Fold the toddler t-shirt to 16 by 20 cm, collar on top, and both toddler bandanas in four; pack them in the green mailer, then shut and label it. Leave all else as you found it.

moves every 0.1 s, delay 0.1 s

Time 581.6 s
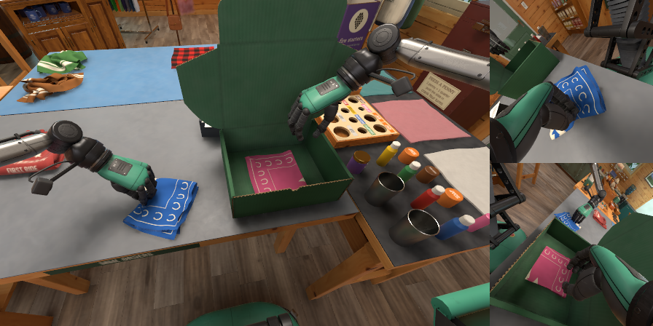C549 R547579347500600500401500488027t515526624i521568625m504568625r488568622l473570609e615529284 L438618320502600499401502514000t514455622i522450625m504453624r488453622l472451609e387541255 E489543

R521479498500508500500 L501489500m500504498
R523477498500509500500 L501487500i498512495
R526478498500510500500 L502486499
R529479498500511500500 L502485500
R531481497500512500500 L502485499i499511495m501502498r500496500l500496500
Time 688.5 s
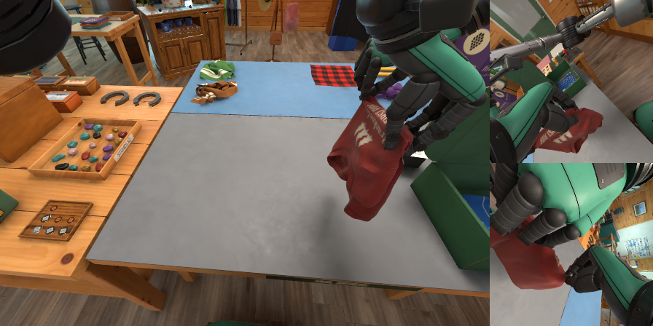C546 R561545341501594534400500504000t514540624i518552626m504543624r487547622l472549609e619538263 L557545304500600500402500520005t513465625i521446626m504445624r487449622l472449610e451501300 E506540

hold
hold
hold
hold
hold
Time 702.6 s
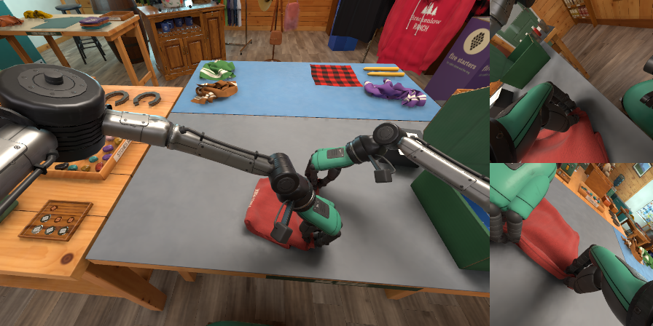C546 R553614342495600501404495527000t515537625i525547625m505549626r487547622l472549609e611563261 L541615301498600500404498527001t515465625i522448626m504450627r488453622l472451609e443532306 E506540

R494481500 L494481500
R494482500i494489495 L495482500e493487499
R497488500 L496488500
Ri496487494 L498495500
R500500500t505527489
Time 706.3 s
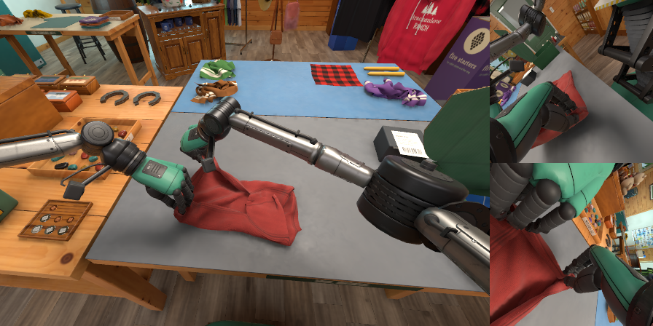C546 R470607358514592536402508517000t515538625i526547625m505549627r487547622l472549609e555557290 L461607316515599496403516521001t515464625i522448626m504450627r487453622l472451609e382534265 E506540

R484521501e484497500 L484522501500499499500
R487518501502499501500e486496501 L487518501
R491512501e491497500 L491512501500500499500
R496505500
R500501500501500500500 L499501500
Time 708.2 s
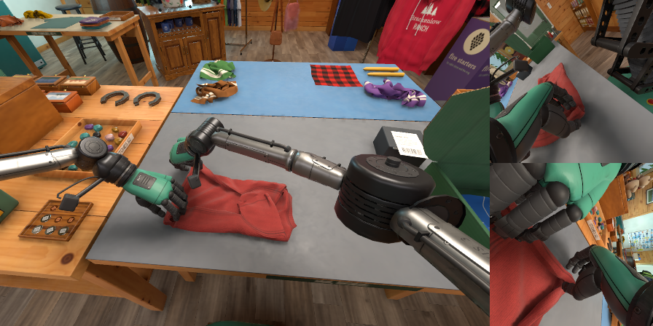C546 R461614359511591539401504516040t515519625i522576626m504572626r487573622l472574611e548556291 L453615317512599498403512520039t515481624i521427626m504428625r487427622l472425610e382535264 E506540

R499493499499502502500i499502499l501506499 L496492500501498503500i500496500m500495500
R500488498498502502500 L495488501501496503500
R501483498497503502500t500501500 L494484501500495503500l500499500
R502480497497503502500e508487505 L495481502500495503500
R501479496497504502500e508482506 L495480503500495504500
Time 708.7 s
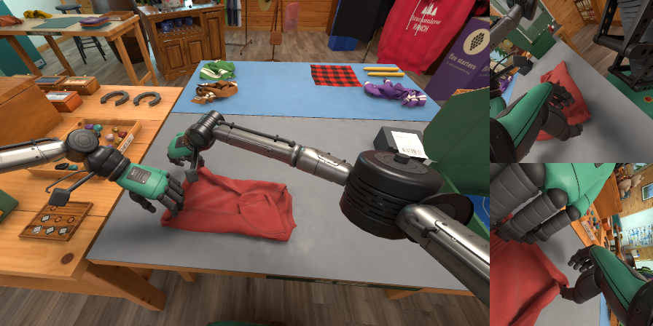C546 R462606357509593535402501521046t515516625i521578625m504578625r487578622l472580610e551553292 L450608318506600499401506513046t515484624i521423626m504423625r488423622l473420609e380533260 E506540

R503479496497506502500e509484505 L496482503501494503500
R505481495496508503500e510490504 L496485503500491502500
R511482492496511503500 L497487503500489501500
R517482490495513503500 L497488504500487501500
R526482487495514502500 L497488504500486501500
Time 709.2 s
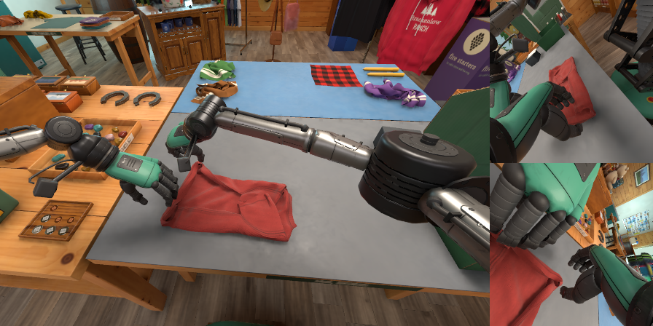C546 R466598354509595528407498536046t515516625i521578625m504578625r487578622l472580610e558548294 L448601319503600500400503498046t515484624i521423626m504423625r488423622l473420609e378532255 E506540

R532483486495514502500 L497489504500486500500
R537483484495514502500 L497489504500486500500
R541485483495515503500 L497489504500486500500
R543486483495515502500 L498489504500486501500
R544489483494514502500 L498490505499486501500
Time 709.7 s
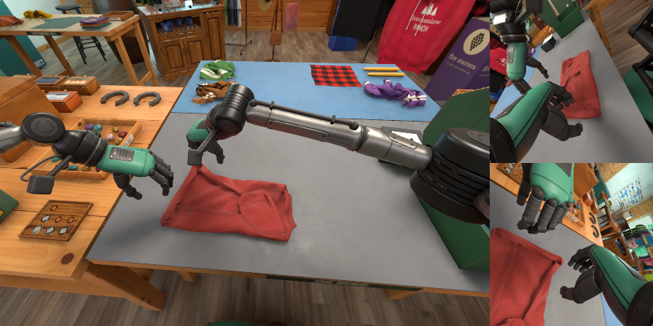C546 R486589345510598517420498560046t515516625i521578625m504578625r487578622l472580610e578547291 L446595322502600501404502471046t515484624i521423626m504423625r488423622l473420609e376532249 E506540

R543491484494514502500 L498490505499486500500
R541494486494514502500 L497491506500486500500
R539496487495514502500 L497491506500486500500
R538497488497515502500 L498491506500486501500
R538499489498515502500 L498492506500486501500
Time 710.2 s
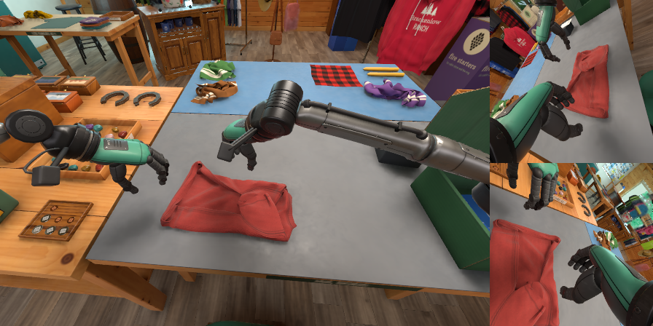C546 R504587338509599509436499576046t515516625i521578625m504578625r487578622l472580610e595548284 L445591325502600500413502450046t515484624i521423626m504423625r488423622l473420609e376532246 E506540

R537499490498514503500 L499492506500486500500
R538499490498514503500 L499493507500486500500
R538499490498514503500 L499493507500486501500
R539499490498515502500 L499495507500486501500
R539500490497515502500 L499495507500486500500
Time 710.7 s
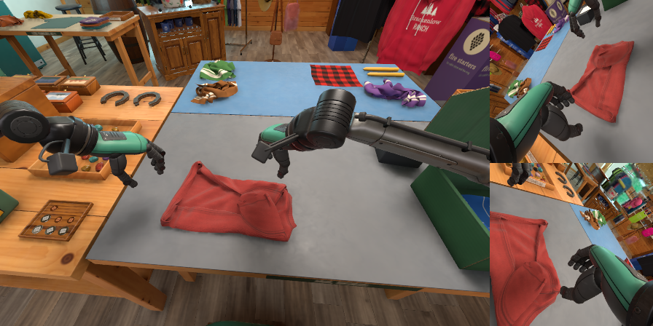C546 R525586332505600504459498591046t515516625i521578625m504578625r487578622l472580610e609548272 L444588328501600500430501429046t515484624i521423626m504423625r488423622l473420609e375531245 E506540

R539499491498514503500 L500496508500487500500
R540499491498514503500e524492472 L500496508500486501500
R541499492498514502500e522490472 L501498508500486501500
R538499493498514502500e519491474 L501498508500487500500
R525500496 L500499505500492500500
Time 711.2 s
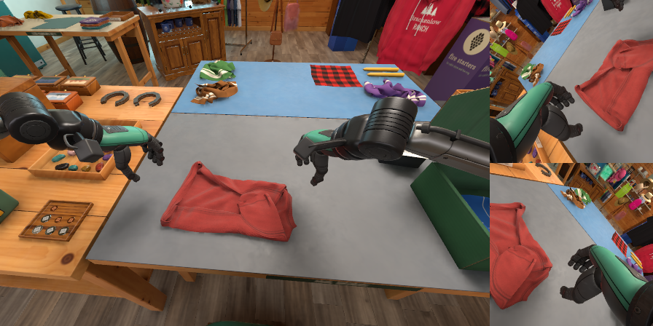C546 R543586329500600501481499598046t515516625i521578625m504578625r487578622l472580610e620545258 L445587332501600500446500416046t515484624i521423626m504423625r488423622l473420609e376531248 E506540

R510500498499503501500
hold
R499500500
L500500500
hold
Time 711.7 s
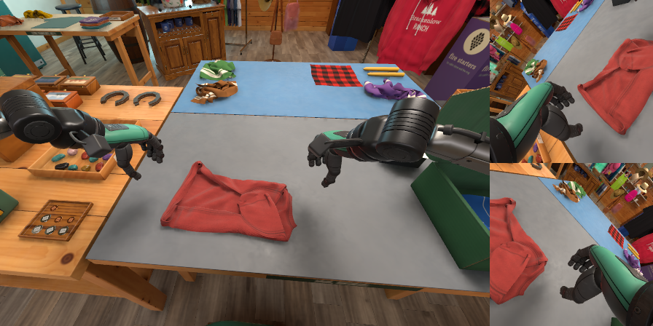C546 R546586328500600500483500599046t515516625i521578625m504578625r487578622l472580610e621544256 L444586333500600500449500414046t515484624i521423626m504423625r488423622l473420609e376531248 E506540

hold
R501500500 L501500499
hold
hold
L500500500
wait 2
R493500500 L501500499500503501500
R485500499500499500500 L503500497499506501500
R479501499500498500500 L504500496499509501500
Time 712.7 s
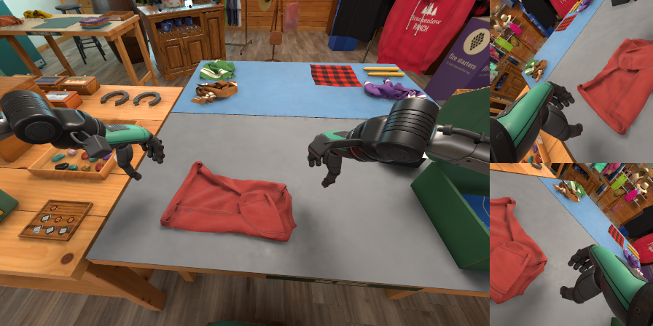C546 R543586328499600500483500599046t515516625i521578625m504578625r487578622l472580610e620545258 L445586332499600500445499416046t515484624i521423626m504423625r488423622l473420609e376531249 E506540

R476501499500497500500 L505501496498510501500
R474502499500497500500 L505501496498512502500
R472502499500497500500 L506501495498513502500
R471503499500496500500 L507502494498515502500
R470504499500496500500 L507503494498515502500
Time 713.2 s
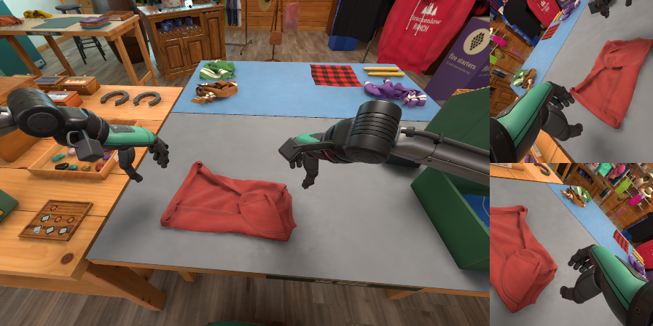C546 R531587327500600500478500598046t515516625i521578625m504578625r487578622l472580610e613549267 L448587330497600497431496428046t515484624i521423626m504423625r488423622l473420609e377531251 E506540

R470506498500496500500e482505518 L506504495498516502500
R470507498500496500500e481504518 L506505495498517502500
R471508498501496500500 L507507495498517502500
R471510498500496500500 L507508495498517503500e504497514
R472511498500495500500 L507508495498518503500e505496515
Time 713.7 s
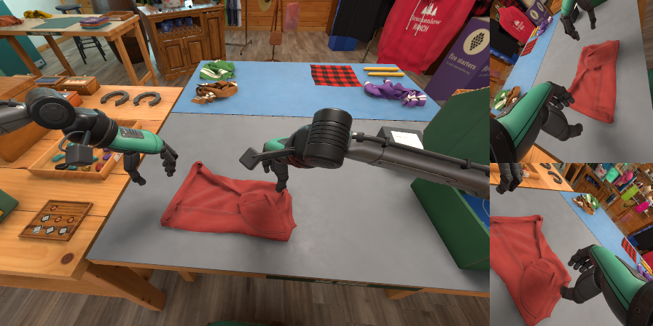C546 R515591327500600500471500596046t515516625i521578625m504578625r487578622l472580610e603552276 L451590327491599495412490453046t515484624i521423626m504423625r488423622l473420609e378530257 E506540

R474511498500495500500 L507508495497518503500
R476512497500495500500 L507511495497518502500
R477512498501496501500 L507510496497518502500
R479514497500496501500 L506512497498518502500
R481514497500496500500 L507512497498518503500
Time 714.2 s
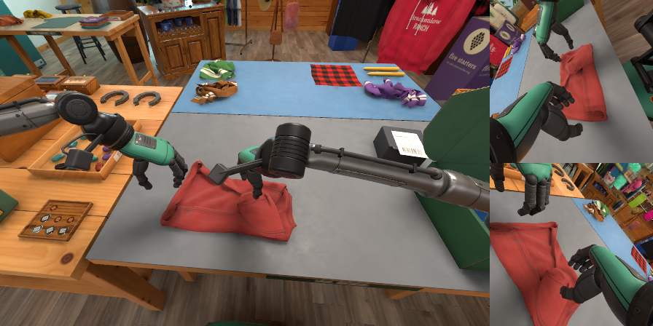C546 R504597326500600500464500593046t515516625i521578625m504578625r487578622l472580610e595556280 L454595325486599495403485481046t515484624i521423626m504423625r488423622l473420609e382530265 E506540

R484514498500496500500 L506513498498518503500
R486515498501496500500 L506513498497517503500
R488516498 L505513498498516502500
R489518497e492506501 L505514498498515502500
R490520497500500501500 L504516499499510501500
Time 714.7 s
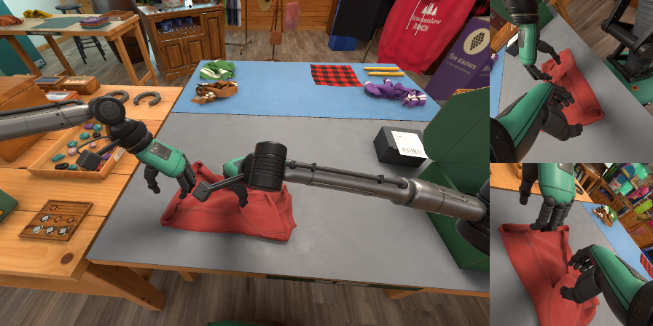C546 R496605325500600500459500591046t515516625i521578625m504578625r487578622l472580610e589560282 L456601324480598496403480511046t515484624i521423626m504423625r488423622l473420609e387531274 E506540

R492521498 L504519499499505501500
R494522497 L503523499
R495520498 L503525500
R496518498 L502525500e505505506
R497514499 L502521500
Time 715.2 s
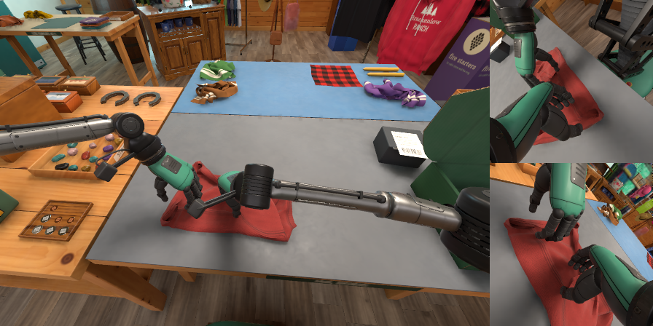C546 R493616324500600500459500591046t515516625i521578625m504578625r487578622l472580610e586565281 L458614324478597496404479518046t515484624i521423626m504423625r488423622l473420609e390535278 E506540

R498508499 L501512500
hold
hold
hold
hold
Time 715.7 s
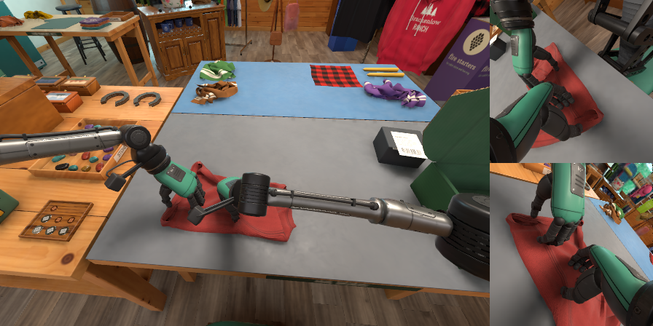C546 R492619324500600500459500591046t514517624i521578625m504578625r487578622l472580610e586566281 L458617324478598497404479518046t515484624i521423626m504423625r488423622l473420609e390535279 E506540

L493500501
L485501502
Rt501499500 L480501503
L480501503
L481500503
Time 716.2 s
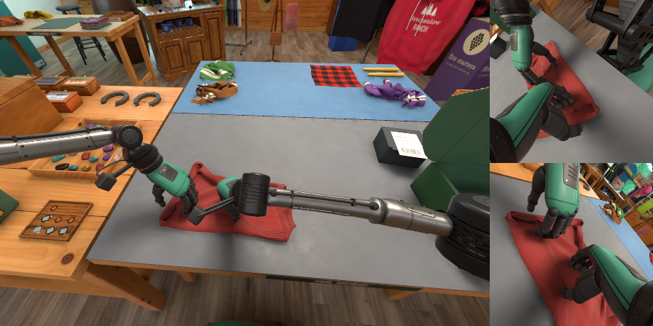C546 R492619324500600500459500591046t515516624i521578625m504578625r487578622l472580610e586566281 L452618325479598497404479518047t515484624i521423626m504422625r488422622l473420609e388536276 E506540

L481500503
L480500503
L480501503i501500500m500501500
L480501503
L481500503
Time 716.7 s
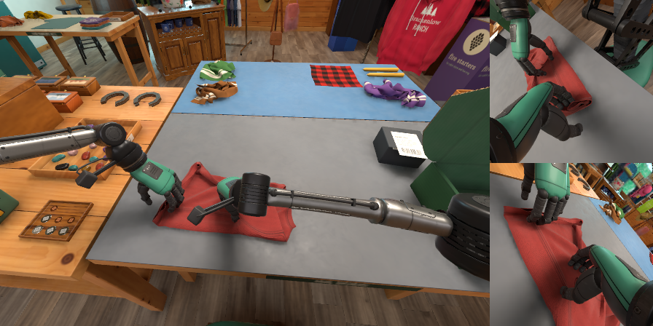C546 R492619324500600500459500591046t516517624i521578625m504578625r487578622l472580610e586566281 L442618326479598497404480518047t515484624i521421626m504423625r488422622l473420609e386536272 E506540

L481500503
L480500504i500504499
L479497504i499504499
L480492504
Rt498498500 L486486503501498499500
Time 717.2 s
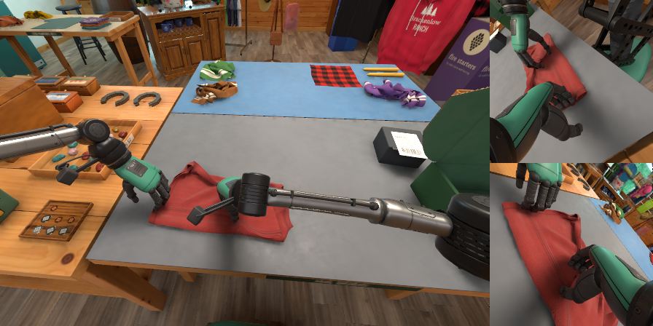C546 R492619324500600500459500591046t516517624i521578625m504578625r487578622l472580610e586566280 L432616328479598497404479518046t515484624i521424625m504423625r488422622l473420609e384535268 E506540

L493481503502496498500i500499501
L498475503503493497500
L500470504503492496500
L500465505503491496500
L500464504503492496500
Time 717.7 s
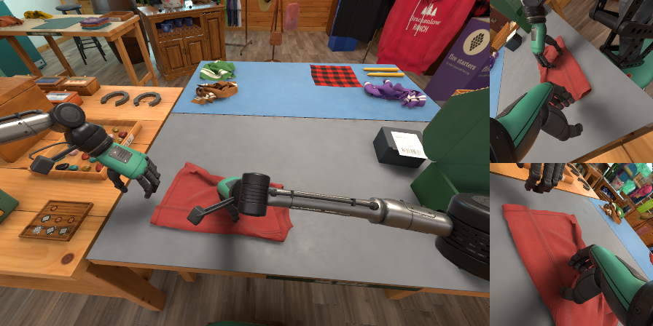C546 R492619324500600500459500591047t515516624i521578625m504578625r487578622l472580610e586566280 L430604330484599499401484506046t515484624i521423626m504423625r488422622l473420609e380533262 E506540

L500475503502495498500
hold
Rt498500500
hold
L500500500
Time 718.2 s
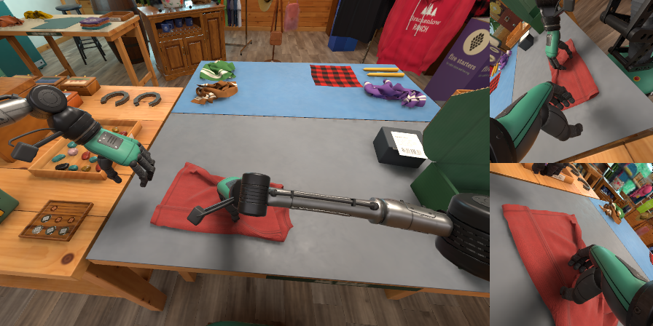C546 R492619324500600500459500591047t515516624i521578625m504578625r487578622l472580610e586566280 L430597331486599500401486501046t515484624i521423626m504423625r488422622l473420609e380532260 E506540

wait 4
Rt500499500
Rt500499500
Rt500499500
Rt500501500 L501499502500498500500t500496500i500504500m500504500r500504500l500504500
R500499500t500501500 L504499505500495499500t500495500i500503500m500501500
R501497499 L506500510501492498500t500499500m500501500r500501500l500501500e501496504
R501495499 L508500513501490498500t500497500i500503500m500501500r500501500l500501500
R501495499 L510499515501489498500t500490498i500507499m500504499
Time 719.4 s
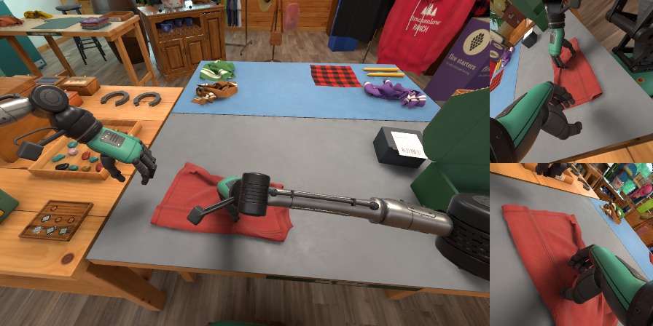C546 R492618323500600500459500591046t515517624i521578625m504578625r487578622l472580610e586565281 L432597334488599500401488493041t515481624i521426626m504425625r488425622l473423609e380531262 E506540

R500494499 L511500515501487497500t500499500i500501500m500501500
R500495498 L511501516501486497500i500498500
R500495497 L512501517501485497500
R500496497 L513501517502484497500
R501497497 L513501518502483497500
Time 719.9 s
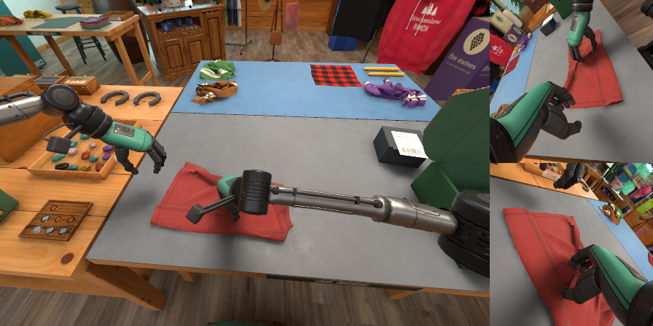C546 R492615322500600500459500591046t515517624i521578625m504578625r487578622l472580610e587565281 L438597342492600498405492470038t515479624i521427626m504426625r488426622l473424609e382531265 E506540

R501498496 L514501518502482496500
R500499495 L514502518502481496500
R500500494 L514503517502481496500
R500500493 L515503517501481497500
R500500492e501498500 L515504517501481498500
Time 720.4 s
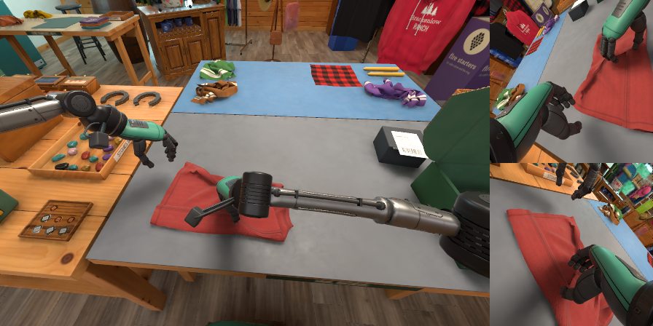C546 R493615320500600500459500591046t515517624i521578625m504578625r487578622l472580610e587565280 L446599352499600499421499439038t515479624i521427626m504426625r488426622l473424609e384531269 E506540

R500500492 L517506518501481499500
R500500494 L518509517501481500500
R500501495 L518511517501481500500
R500500497 L516513515501482500500e512498517
R500501498 L514515513501482500500
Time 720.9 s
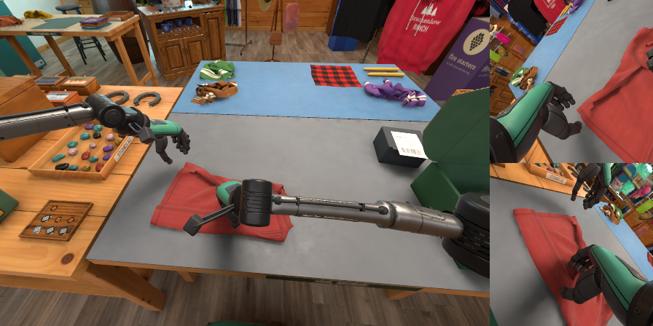C546 R492615317500600500459500591046t515517624i521578625m504578625r487578622l472580610e588565280 L454604360501600500445500417038t515480624i521427626m504426625r488426622l473424609e389531277 E506540

R500503498 L511516510502483500500
R500504498 L507517506501485500500
R500505498 L503518503501489500500
R500505499 L500521501501494500500
R500505500 L500523500
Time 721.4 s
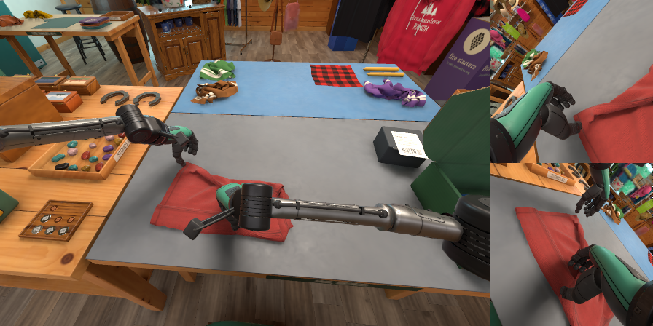C546 R493617316500600500459500591046t515517624i521578625m504578625r487578622l472580610e588566279 L458612364501600501464502407038t515480624i521427626m504426625r488426622l473424609e393534282 E506540

R500504500 L500523500500499500500
L500519500
R500501500 L500511499
Rt500499500
hold
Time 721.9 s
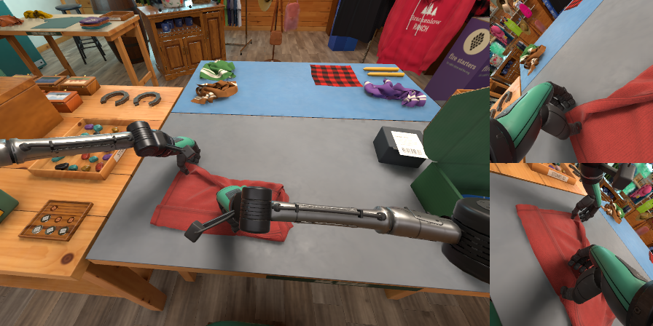C546 R493618316500600500459500591046t515517624i521578625m504578625r487578622l472580610e588566279 L458620364501600502465502406038t515480624i521427626m504426625r488426622l473424609e395537284 E506540

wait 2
Lt501499500i500502500m500501500r500502500l500502500
Rt501500500 L499503499t501495500i500505500m500505500r500505500l500505500
L499503498i500505500r500505500l500505500
Li500506500m500505500r500505500l500505500
L499503498t500496500i500506500m500505500r500505500l500505500
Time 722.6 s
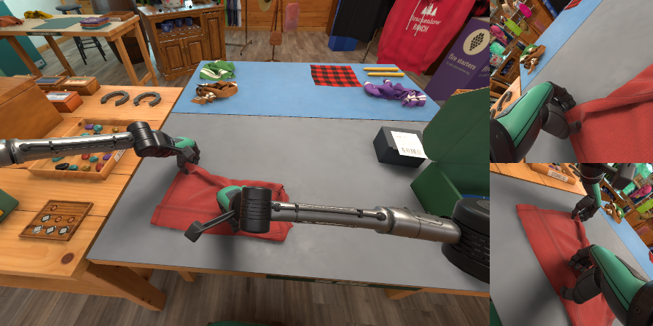C546 R492618316500600500459500591046t515516624i521578625m504578625r487578622l472580610e588566279 L458620363501600502465502406031t515477624i521432626m504431625r488431622l472429609e395537283 E506540

L499503498t500496500i500506500m500505500r500505500l500505500
L498503498t501495500i500506500m500505500r500505500l500505500
L498503498t501495500i500506500m500505500r500505500l500505500
Rt499500500 L499503498t501495500i500506500m500505500r500505500l500505500
L499503498t500495500i500506500m500505500r500505500l500505500
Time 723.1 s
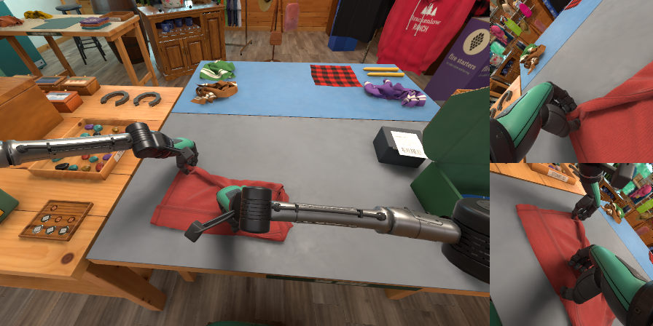C546 R492618316500600500459500591046t515516624i521578625m504578625r487578622l472580610e588566279 L457620362501600502465502406018t515473624i521441626m504438625r488439622l472437609e394537283 E506540

L499503498t501494500i500506500m500505500r500505500l500505500
L498503498t501494500i500507500m500505500r500505500l500505500
Lt501494500i500507499m500505500r500505500l500505500
L498503499t501493500i500506499m500505500r500505500l500505500
L499503499t500493500m500505500r500505500l500505500
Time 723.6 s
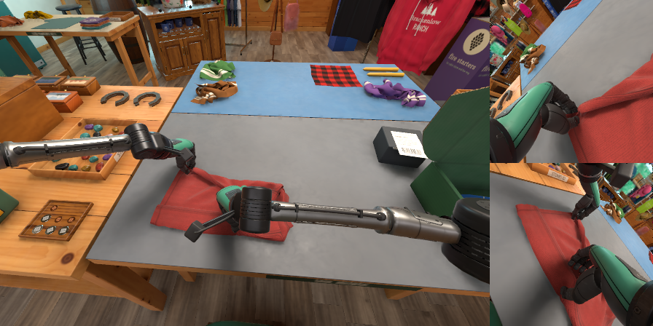C546 R492618317500600500459500591046t515516624i521578625m504578625r487578622l472580610e588566279 L457620362501600502465502406004t515467625i521450625m504447626r488447622l472445609e393537282 E506540

Lt500497499i500503499m500506500r500505500l501505500
Lt501495499i500501500m500504500r500504500l501504500
Lt502487496i499505498m500502498
Lt502479493i499509496m500503497
Lt503474491i498512495m500504497
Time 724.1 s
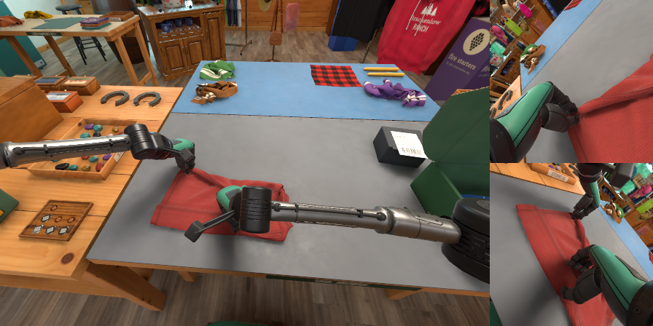C546 R492618316500600500459500591046t515516624i521578625m504578625r487578622l472580610e588566279 L457620361501600502465502406000t514466625i521452625m504451625r488453622l473451609e393537282 E506540

hold
hold
Li501512495m501504498
hold
hold
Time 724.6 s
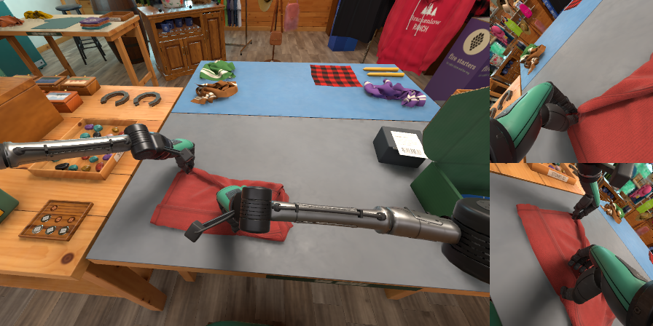C546 R493618316500600500459500591046t515516624i521578625m504578625r487578622l472580610e588566279 L457620361501600502465502406000t514464625i522450625m504451625r488453622l473451609e393537282 E506540

L499499498501500500500
L498493495502499499500
L497487493503499499500e491494490
L496482492504498498500
R500500499 L497481492505498498500
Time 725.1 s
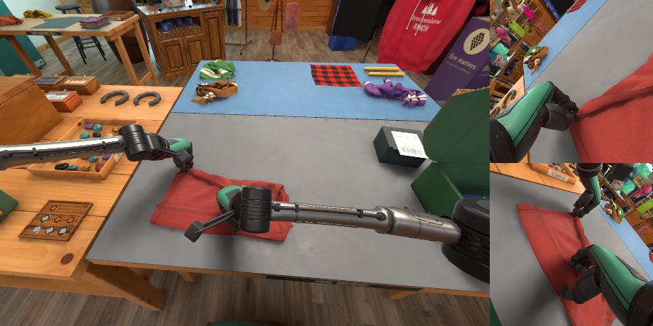C546 R493618316500600500459500591046t515516624i521578625m504578625r487578622l472580610e588566279 L456615359502600506467506406000t514463625i522450626m504451625r488453622l473451609e390536278 E506540

L497484492504498499500
L498489495503499499500
Rt501500500
hold
hold
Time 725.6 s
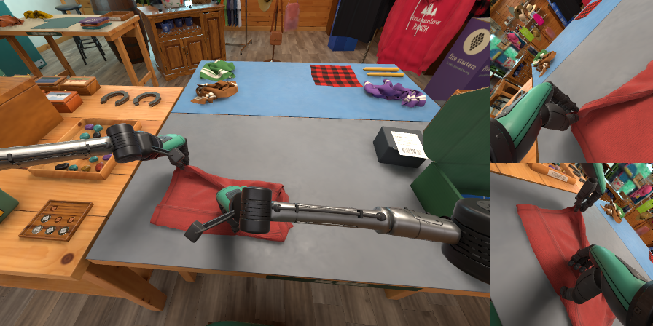C546 R493618316500600500459500591046t515517624i521578625m504578625r487578622l472580610e588566279 L455611357504599510468511406000t514463625i522449626m504451625r488453622l473451609e387535274 E506540

hold
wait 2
Rt500499500 L498496494502499500500
L496493487504498499500
L494492481507496498500
L493494479509496497500
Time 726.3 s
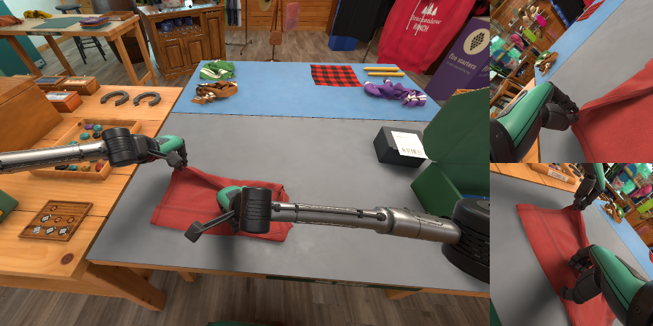C546 R492618316500600500459500591047t515516624i521578625m504578625r487578622l472580610e588566279 L454609353505599515471516406000t514462625i522449626m504451625r488453622l473451609e384536269 E506540

L493496478510495497500
L493498477510495497500
L494502478511495498500
Rt500500501 L494507479511496498500
L495513481510496498500
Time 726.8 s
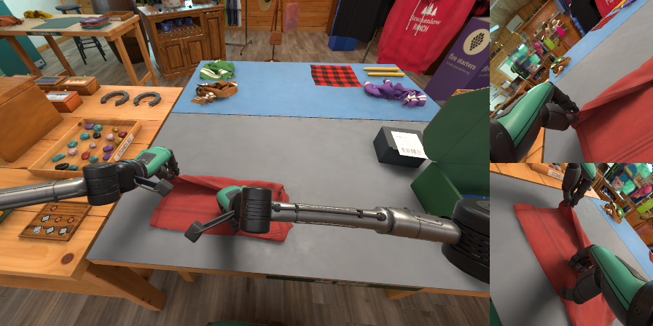C546 R492618316500600500459500591047t515516624i521578625m504578625r487578622l472580610e588566279 L451609343507594534480534408000t514462625i522449626m504450625r488453622l473451609e379537257 E506540

L496516483510497498500
L498516486509497498500
L498514490507498498500
Rt500500499 L499509494504499499500
hold
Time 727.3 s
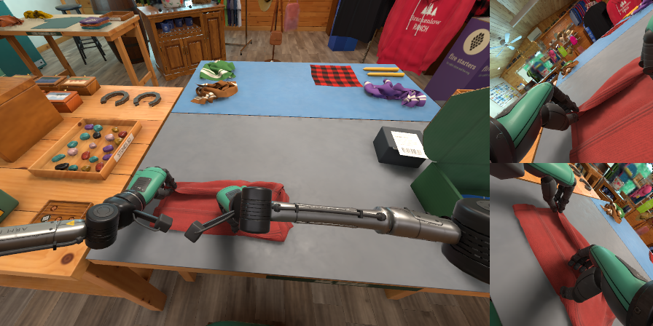C546 R493618316500600500459500591046t515517625i521578625m504578625r487578622l472580610e588566279 L449615337508588546485547413000t514462625i522449626m504450625r488453622l473451609e379540255 E506540

hold
hold
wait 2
L500499500499500500500t502488495i498505498m500498499r499493501l498494501
Rt500499500 Lt501505499i499487502m500487501r499484501l498482501
L500498499499500500500t501518500i500479500m500482500r500473502l499476500
